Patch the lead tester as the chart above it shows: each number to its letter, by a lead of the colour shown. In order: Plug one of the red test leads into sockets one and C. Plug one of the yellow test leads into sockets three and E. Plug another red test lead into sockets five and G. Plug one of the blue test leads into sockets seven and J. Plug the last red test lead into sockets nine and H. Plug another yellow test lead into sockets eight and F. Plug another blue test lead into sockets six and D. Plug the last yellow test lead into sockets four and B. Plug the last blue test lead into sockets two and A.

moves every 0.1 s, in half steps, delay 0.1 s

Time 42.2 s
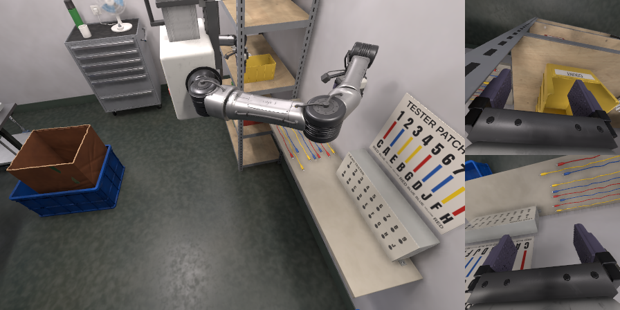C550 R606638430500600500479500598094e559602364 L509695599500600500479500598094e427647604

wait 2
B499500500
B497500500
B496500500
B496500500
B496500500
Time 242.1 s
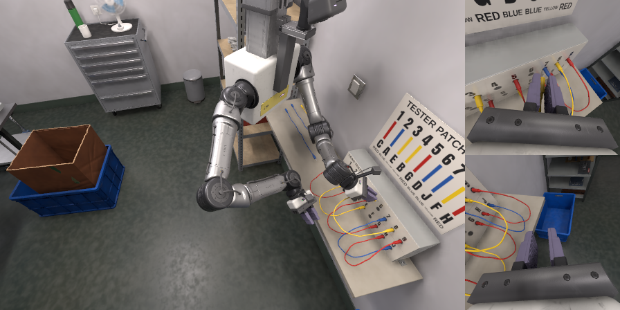C550 R573709336549547426417500445021e481659339 L632696354582547467462500407011e604698447

L541500523500494500500 B495493487
L544502529500492500500 B495492485
L548500531500492500500 B495491483
L554500532500492500500 B494491482
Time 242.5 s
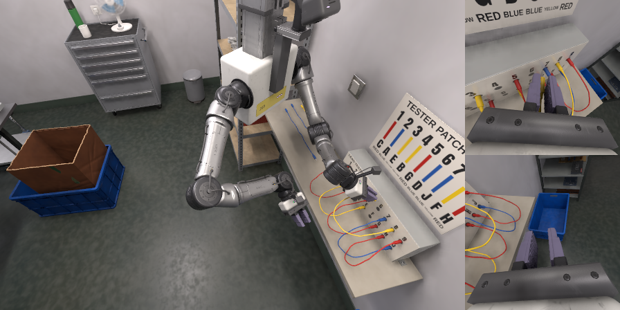C550 R563709333546547424414500448021e472659340 L632696354582547467463500407011e604699447

L556500536500492500500 B494490481
L559500542500492500500 B494489479
L563500539500492500500 B494489478
L565500543500490500500 B494488478
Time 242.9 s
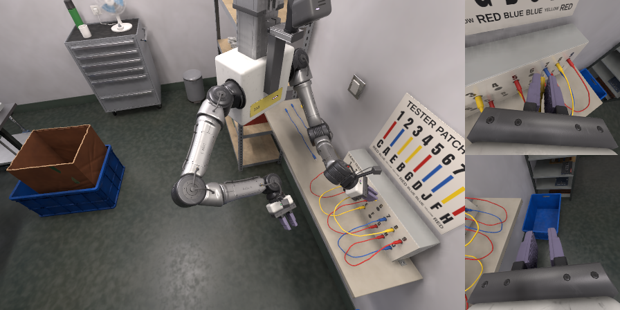C550 R549709330541547422411500454021e459659342 L633696354582547467462500407011e604701446

L566500545500490500500 B493487477
L568500547500490500500 B493487476
L566502547500490500500 B494487476
L570498548500490500500 B495487477
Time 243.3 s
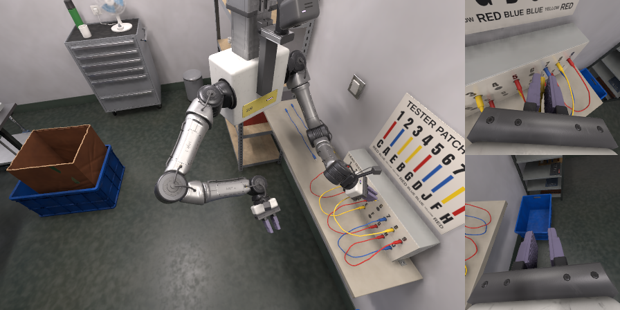C550 R532709327535547419408500460021e443659346 L632696354582547467463500407011e603703446

L568498549500490500500 B495487477
L566500547500492500500 B494487477
L564502547502492500500 B495487477
L562500547500490500500e526508533 B496487478
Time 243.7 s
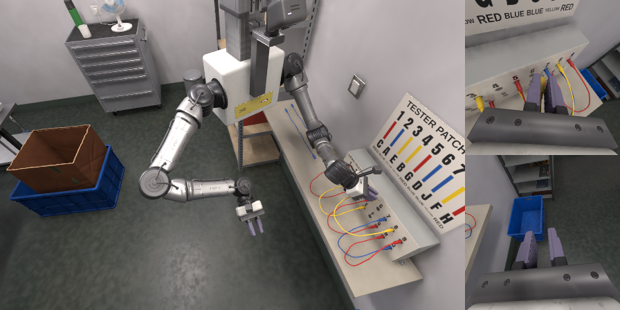C550 R516709325530547417406500467021e428659350 L633696355582547467462500407011e603705446

L561498543500490500500e522508534 B496488478
L557502544500492500500 B496489480
L553500542500492498500 B496489481
L551500538500492498500 B497489482
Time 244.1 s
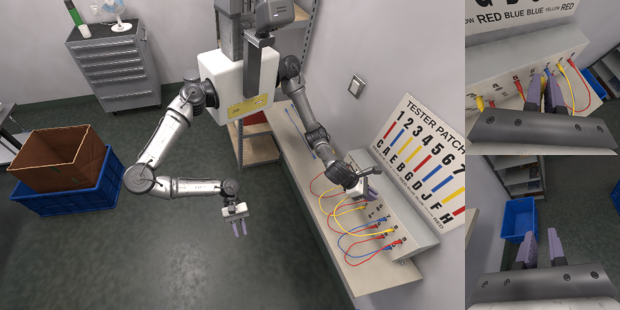C550 R501709323524547415404500473021e415659354 L633696355582547467462500407011e602706445

L546500533500494500500 B498490484
L540500530500494500500 B498492486
L537498528500494500500 B498493487
L531500525500496500500 B498494489
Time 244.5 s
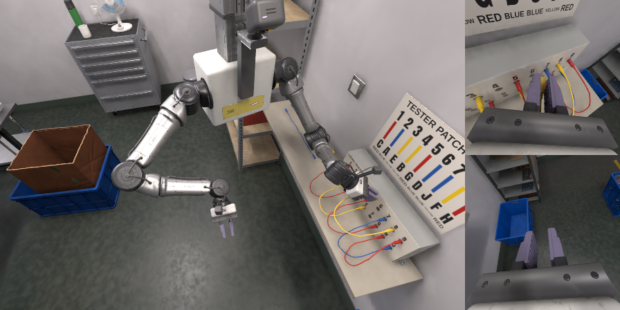C550 R489709323520547414403500477021e405659358 L633696355582547467463500407011e602706445

L524500519500496500500 B499495491
L520500516 B500496493
L515498510 B499497495
L509500507 B499498497
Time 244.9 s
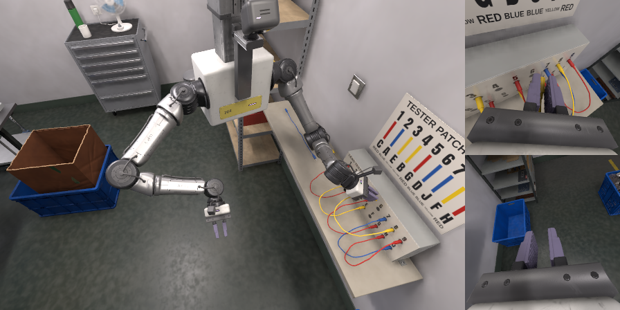C550 R484709322518546413402500480021e399659360 L633696354582547467462500407011e601707445

hold
hold
hold
hold
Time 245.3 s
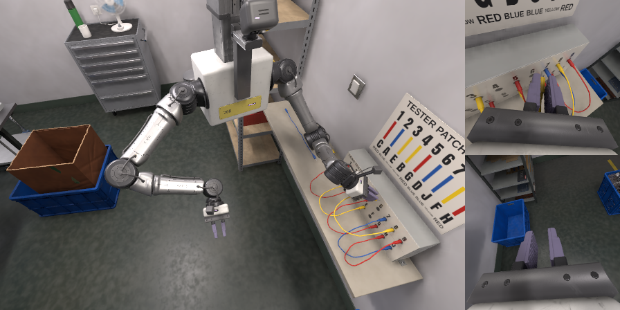C550 R483709322517547413402500480021e398659360 L633696355582547466462500407011e601707445

hold
hold
hold
hold
L505512491500492500500
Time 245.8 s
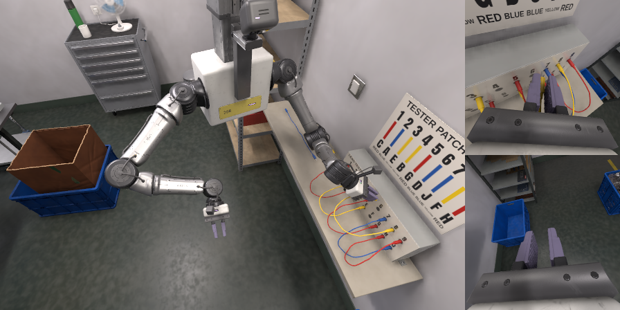C550 R483709322517547413402500480021e398659360 L633696355582547466462500407011e601707445

L510524483500480500500
L514538484500460500500
L515552490500444500500
L509568495500438500500
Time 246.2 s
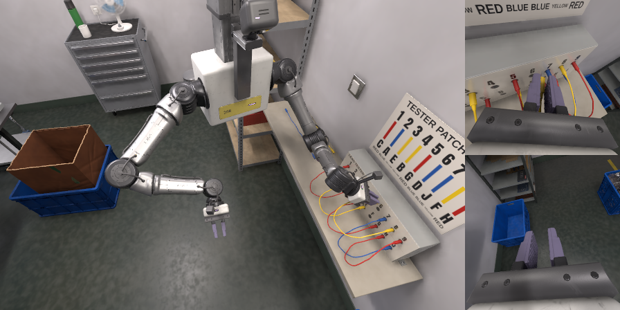C550 R483709322517547413402500480021e398659360 L635701352586547480478500403011e597705439

L504578500500442502500
L504590500500464500500
L508596499500488500500
L508592501
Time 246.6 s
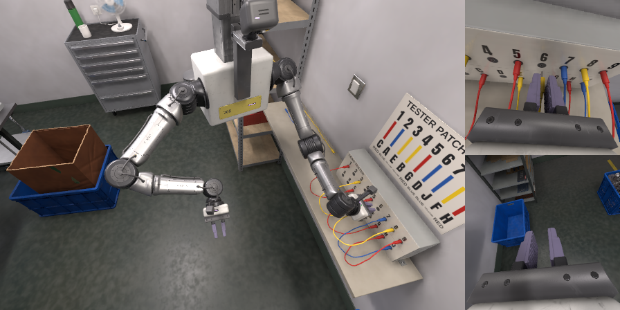C550 R483709322517546413402500480021e398659360 L637718351587547514516500401011e588701426

L508576503
L506552499
L504530500
L500514500
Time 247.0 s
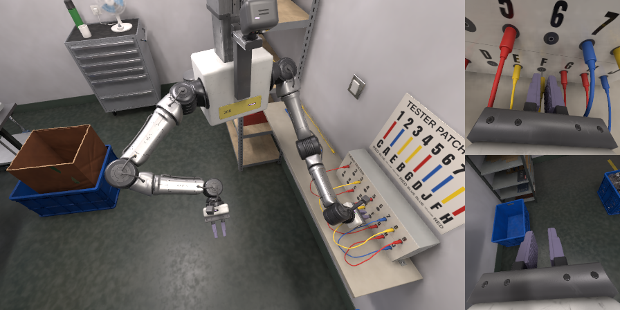C550 R483709322517547413402500480021e398659360 L639734352587547515517500401011e585701424

hold
hold
hold
hold
L508500503500498500500
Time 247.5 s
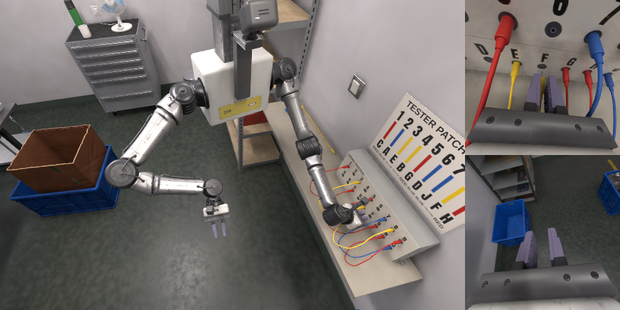C550 R483709322517547413402500480021e398659360 L639736351587547515517500401011e585701424

L517500504
L519498504
L517498504
L519498504
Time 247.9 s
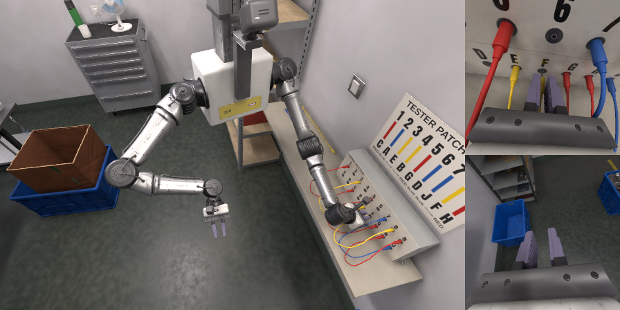C550 R483709322517547413402500480021e398659360 L641736352587547516518500402011e586700424

L525498505
L531496508
L531496508
L531496508
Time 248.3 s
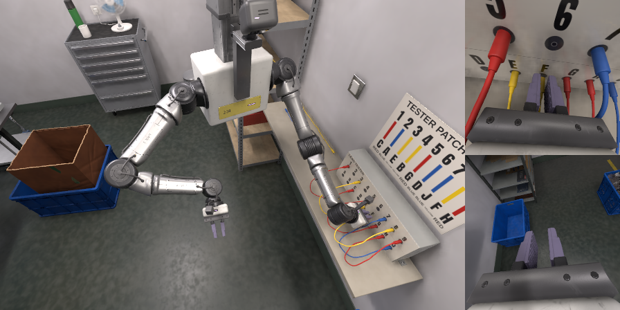C550 R482709322517547413402500480021e398659361 L644736353586548515517500402011e588700424

hold
L515496504
L510496503502498496500
L508496503
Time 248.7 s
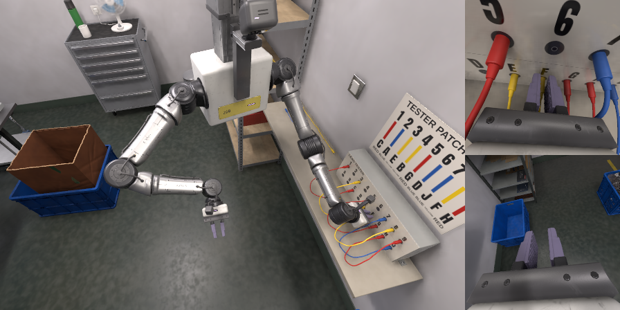C550 R482709322517547413402500480021e398659361 L645736353586548515517500402011e588700425

hold
hold
L502498502500500500500
hold
hold
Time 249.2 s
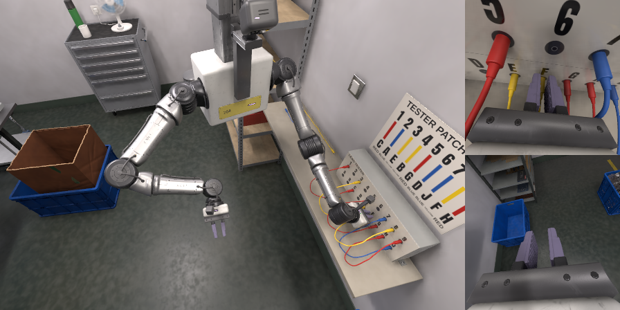C550 R483709322517547413402500480021e398659360 L645736353586548515518500402011e588700425

hold
L500500500500500500500
hold
hold
hold
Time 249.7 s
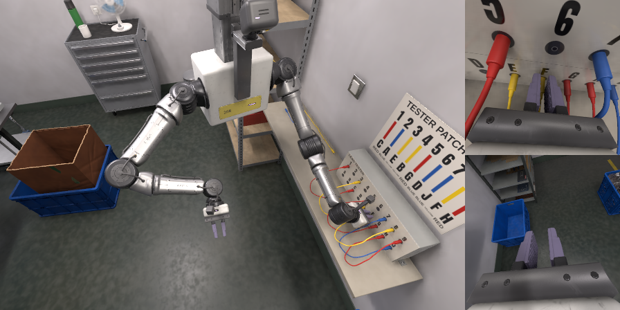C550 R483709322517547413402500480021e398659360 L645736353586548515518500402011e588700425

L500500500500500500510
hold
hold
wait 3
L498498500
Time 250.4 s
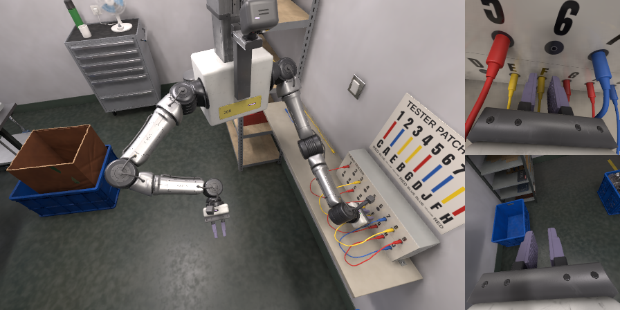C550 R483709322517547413402500480021e398659360 L645736353586548515518500402021e588700424

R504500504 L494488501502500498500
R509500509 L488472497
R516500514 L475450495
R520500518 L467428492
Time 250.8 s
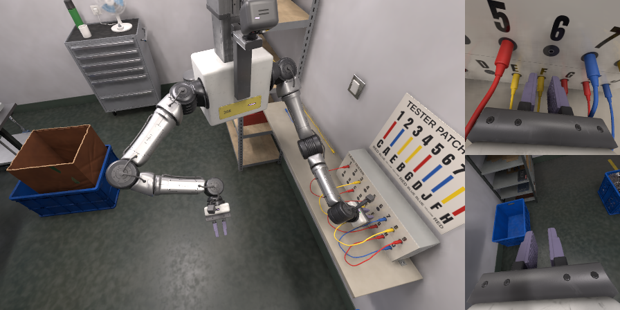C550 R484709324518547413402500480021e399659360 L642732353587547516518500402021e588700425

R524500519 L469412492500502500500
R524500519 L473408495500506500500
R524500519 L463426508500516498500
R525500521 L444452521500526498500
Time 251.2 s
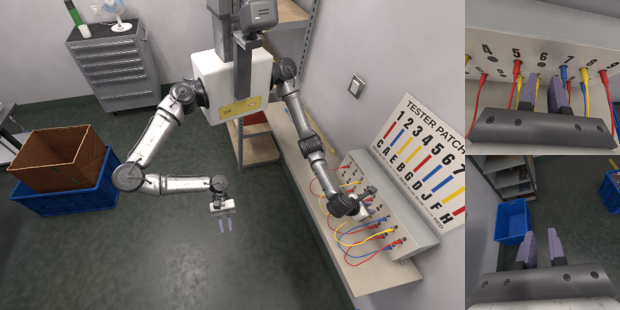C550 R489709328517547413402500480021e404662358 L635713351587547512513500401021e588701426

R521502522 L431478528502534500500
R522502520 L423492529502540500500
R524500519 L418496526500544500500
R524498519 L414496526500544500500
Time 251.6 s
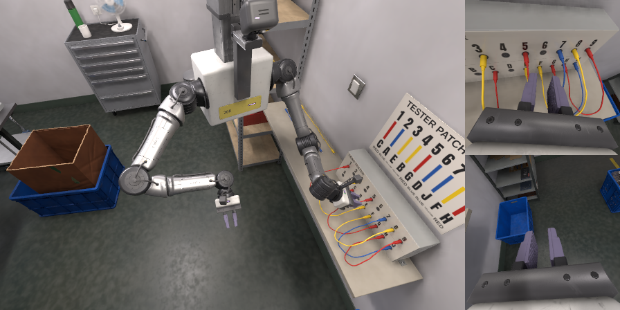C550 R494709332517547413402500480021e409664357 L620708357587547488486500401021e589709438

R524500519 L408498527500544500500
R524500519 L402502527500542500500
R522500520 L399504534500538500500
R522500520 L400506542500532500500
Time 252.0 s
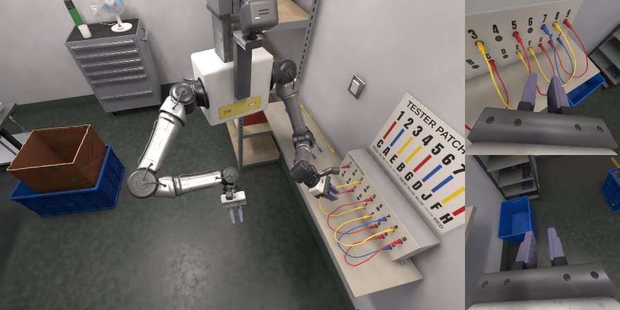C550 R500709337518547413402500480021e415667355 L599707363579547461456500410021e588716451

R522500520e527504491 L405508553500520500500
R520500518 L414510558500510500500
R516500512 L435508548500506500500e454526538
R509502507 L458506535e448524534
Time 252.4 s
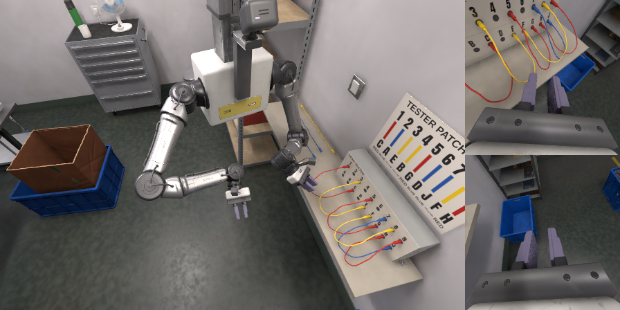C550 R504709341518547413402500480021e421669354 L580709375573547450444500417021e584722461

L480506518e468514518
Le489504505
L502500498
hold
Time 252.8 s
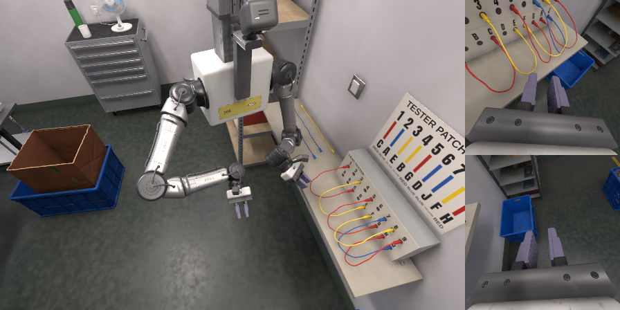C550 R505709341517547413402500480021e422670354 L576709378573547450443500418021e577725465

hold
R500500500
R500498500
hold
R498500500
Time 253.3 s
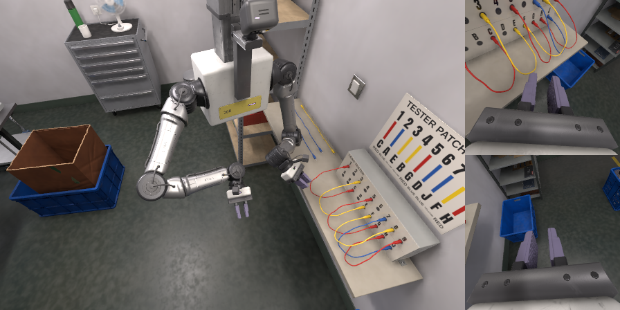C550 R505709341517547413402500480021e422670354 L576709378573547450443500418021e577725465

hold
hold
hold
B500500503
B500501511
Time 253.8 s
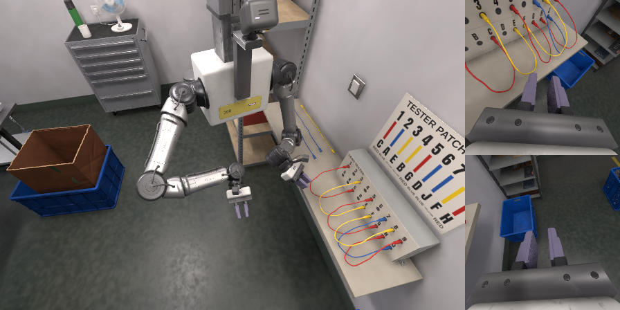C550 R505709341517547413402500480021e422670354 L576709378573547450443500418021e577725465

B500502521
B501502532
B501503541
B501503550
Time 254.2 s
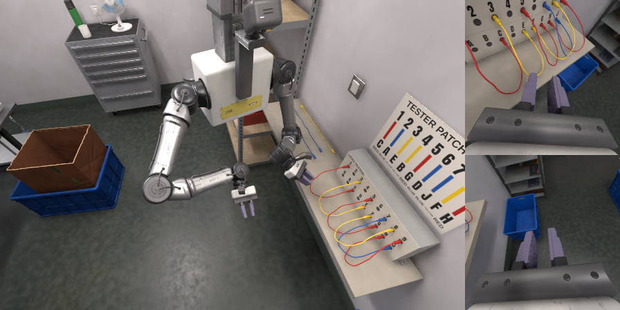C550 R513709342523547414403500475021e430670350 L582709383576547454448500414021e578725470

B501504558
B501505565
B502505570
B503505575
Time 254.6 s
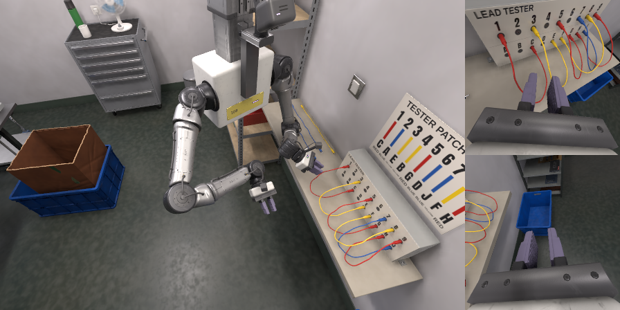C550 R536709347537547420409500458021e453670340 L598709399582547468464500407021e578725485

B503505578
B503505579
B503505578
B503505577
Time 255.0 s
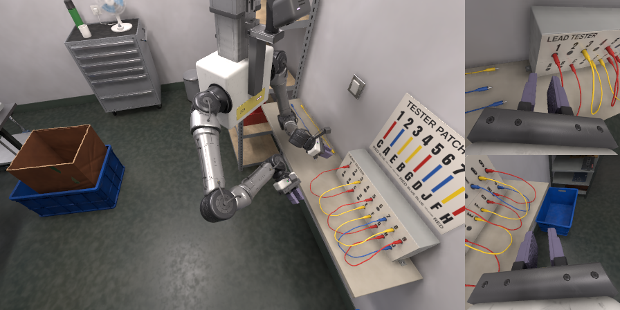C550 R567709360555547430421500438021e487670334 L614709425587547488487500401021e575725503

B504504574
B504503569
B503503564
B503503557
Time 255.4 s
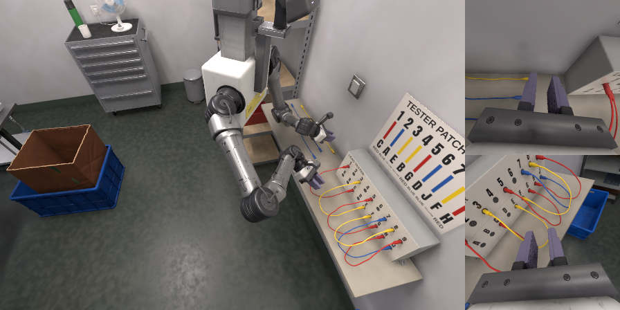C550 R593709378569546444437500422021e521670335 L624709452588547508509500400021e569725520

B503502549
B503501540
B502501531
B501501521
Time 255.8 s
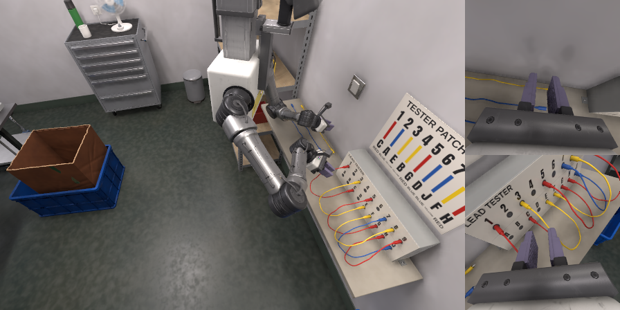C550 R608709394577547456450500414021e544670340 L627709471586547521524500403021e562725529

B500501510
hold
hold
hold
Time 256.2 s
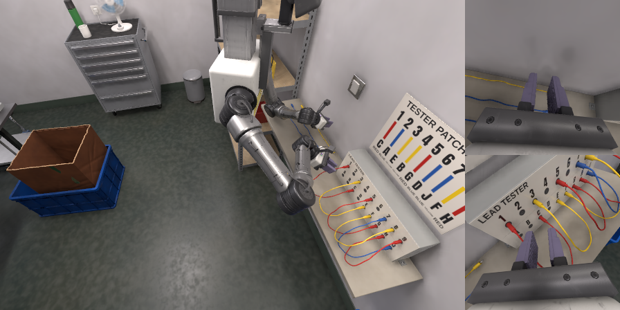C550 R611709398578547459453500412021e549670342 L628709477585547525528500404021e560725532

hold
hold
R506496483500498500500
R516490460500494500500
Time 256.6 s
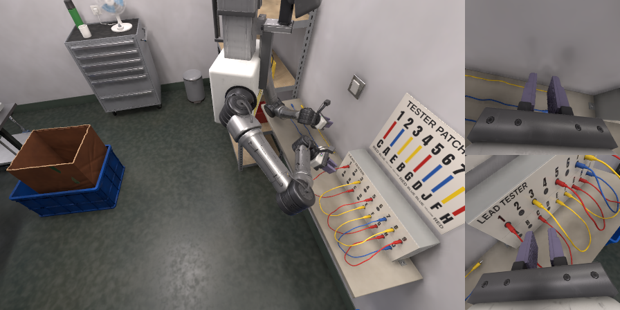C550 R611709398578547459453500412021e549670341 L628709476585547525528500404021e560725532

R527482435500486500500
R537478419500480500500
R541476415500476500500
R541474419500472500500
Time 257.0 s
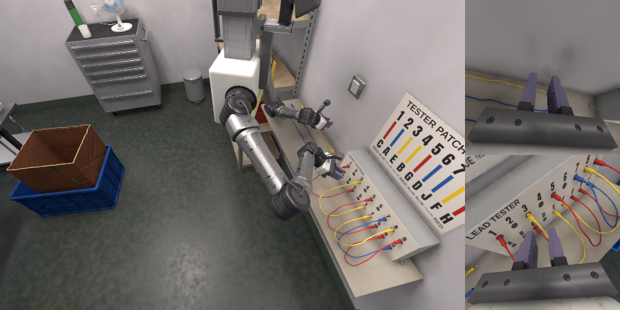C550 R616706385582547466462500408021e540661333 L628709476585547525528500404021e560725532

R539476423500470500500
R540478425500468500500
R538482425500466500500
R533486424500466500500
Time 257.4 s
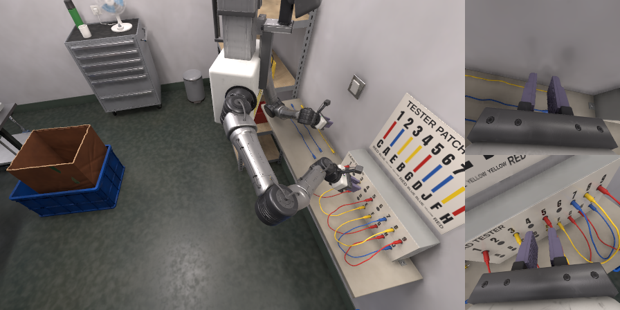C550 R625701368587547485483500402021e527651325 L628709476585547525528500404021e560725532

R529494422500468500500
R529498420500470500500
R527504418500474500500
R526506412502476500500
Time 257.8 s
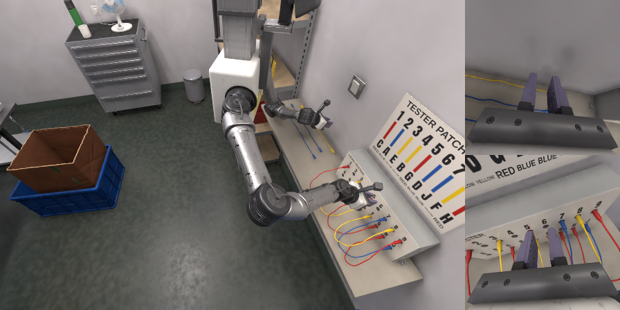C550 R632700351588547506507500400021e521645323 L627709476585547525528500404021e560725532

R525508404500482500500
R527508398500488500500
R533518402
R536528413
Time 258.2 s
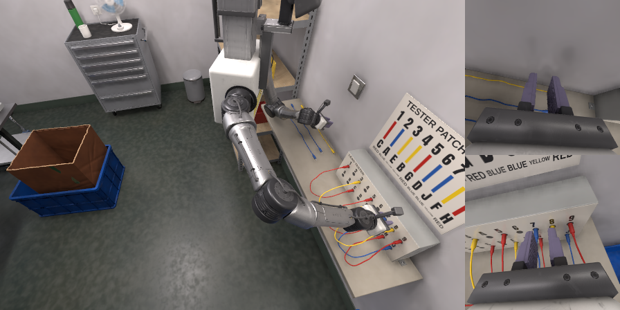C550 R638701330586547518521500402021e527640324 L628709476585547525528500404021e560725532

R536540449
R530546484
R522538501
R512524503
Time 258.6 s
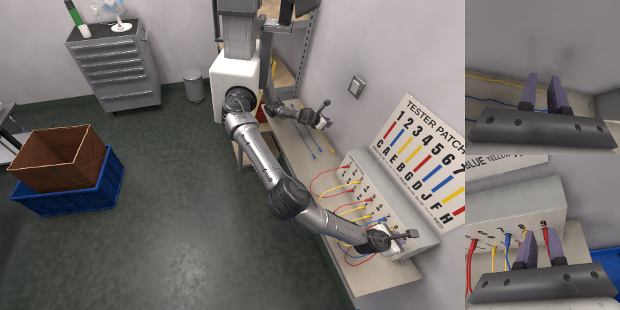C550 R646709318586547519522500402021e537647328 L628709476585547525528500404021e560725532

R506510501
hold
hold
hold
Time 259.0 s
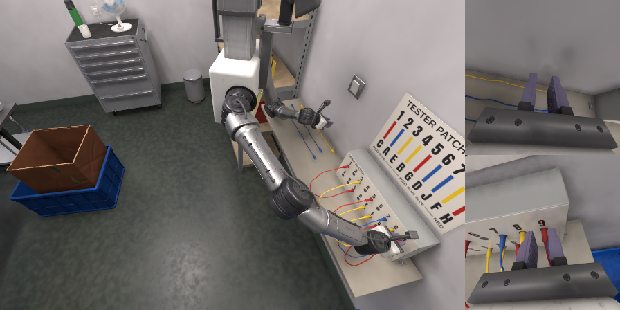C550 R647712318586547519521500402021e539650330 L628709476585547525528500404021e560725532

R510508501
R521518504498500500500
R523524505
R519524504
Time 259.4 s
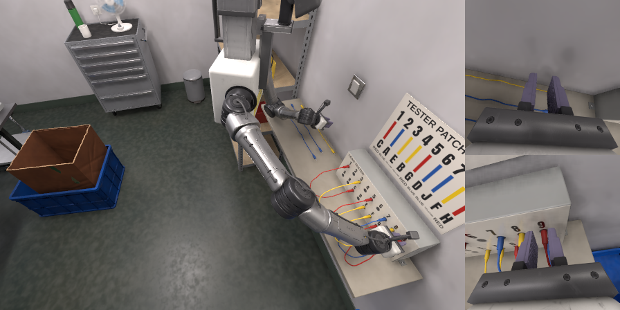C550 R650714319586547519521500402021e542652331 L627709476585547525528500404021e560725532

R510516501500500500500
hold
hold
R500500500500500500479
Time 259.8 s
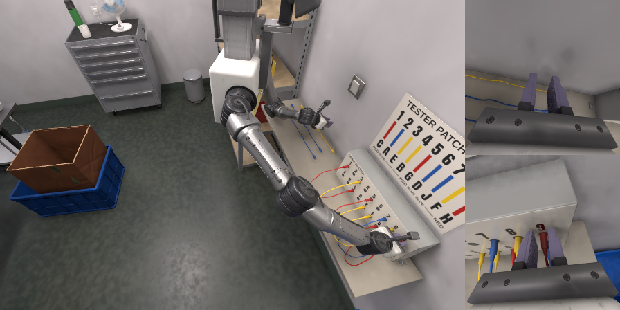C550 R652717319586547519521500402021e545655334 L628709476585547525528500404021e560725532

hold
hold
hold
hold
hold
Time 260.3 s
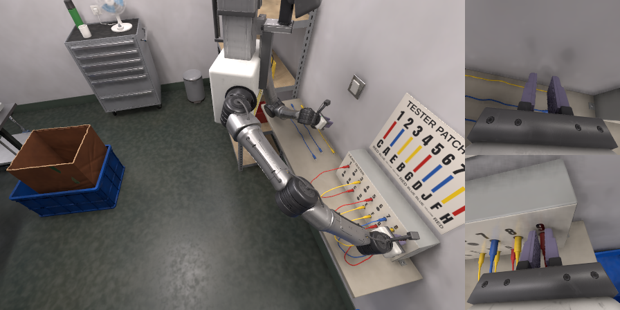C550 R652717319586547519521500402011e545655334 L628709476585547525528500404021e560725532

hold
R504498504
R509496505
R515496508
R519494512
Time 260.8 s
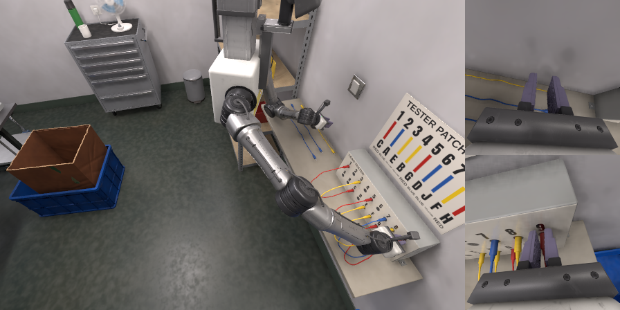C550 R652717319586548518521500402011e546655334 L627709476585547525528500404021e560725532

hold
hold
R511496509
R507496505
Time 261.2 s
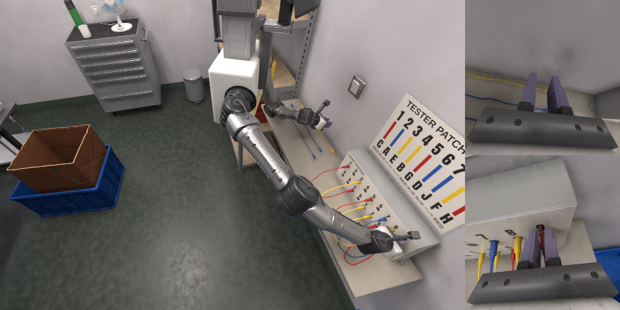C550 R652717319586549518521499402011e546654335 L627709476585547525528500404021e560725532

R507496505
hold
hold
R502500500500500500500
hold
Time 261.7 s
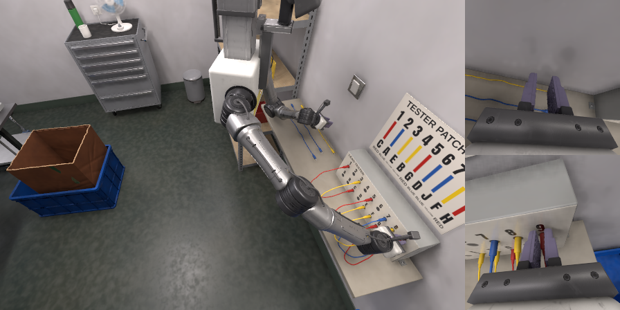C550 R652717319586548518521499402011e546654334 L627709476585547525528500404021e560725532

hold
hold
R500500500
hold
hold
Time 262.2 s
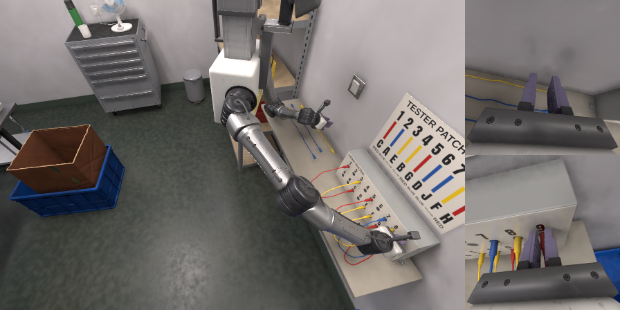C550 R652717319586548518521499402011e546654334 L628709476585547525528500404021e560725532

hold
R500500500500500500510
hold
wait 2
R498496498
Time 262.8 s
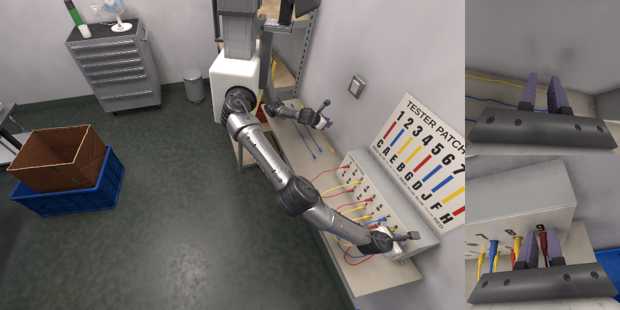C550 R652717319586548518521499402021e546654334 L628709476585547525528500404021e560725532

R490488499502500498500
R478478503
R455468509500502500500
R442466521498504504500
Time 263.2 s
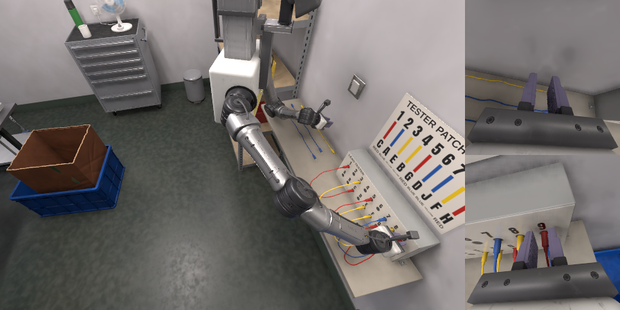C550 R650715320586547518521500402021e542653332 L628709476585547525528500404021e560725532

R447484548499510506500
R458504575499514508500
R466512588499518508500
R465512585501520508500
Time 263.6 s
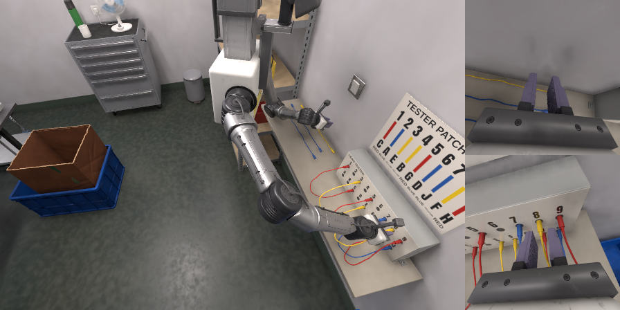C550 R639711329585551512514499401021e529646325 L627709476585547525528500404021e560725532

R465512579501522508500
R465512577499524508500
R465508579501524506500
R467504578500524504500
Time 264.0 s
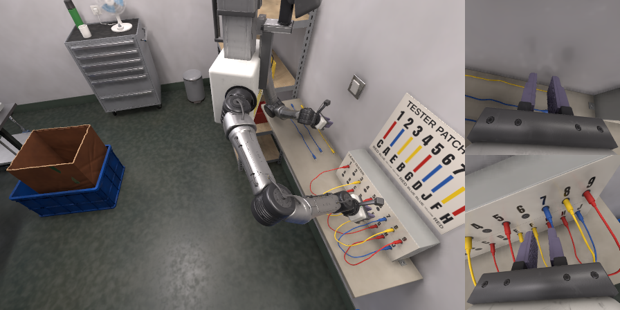C550 R631714347583556497497499400021e525649324 L627709476585547525528500404021e560725532

R467502576500526500500
R469498576500526498500
R469494576499524494500
R469490578497524492500
